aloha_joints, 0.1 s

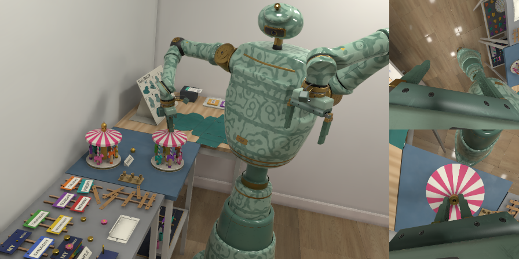R joints 34 88 -65 131 100 -84 89, 226 -369 195, -16 6 -98, 36 93 0, 22. L joints 9 139 0 125 160 -83 48, 300 350 502, 0 0 -100, 0 -100 0, 110. Torso joints 469. Base. Camera 1250 880 948, -62 -66 -42, -76 65 11
[0.152, 2.434, 0.007, 2.188, 2.799, -1.447, 0.835, 1.00, 0.586, 1.543, -1.126, 2.279, 1.743, -1.460, 1.549, 0.20, 0.469, 0.000, 0.000, 0.000]

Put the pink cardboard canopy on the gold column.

[0.152, 2.434, 0.008, 2.188, 2.799, -1.447, 0.835, 1.00, 0.571, 1.522, -1.137, 2.257, 1.710, -1.443, 1.544, 0.15, 0.469, 0.000, 0.000, 0.000]
